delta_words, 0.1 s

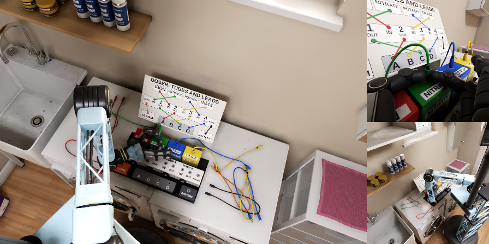R -56 1282 598, 89 0 46, 46 0 -89, 3, tips 0 -15 157, 30 95 176, 0 11 160, -30 101 174. Base. Camera 1401, 4 88 48, 100 -5 0

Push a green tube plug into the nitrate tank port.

R left 1 down 2 tipaway 0 close 3t500513492i500500500m500478484r500506496 B500500500
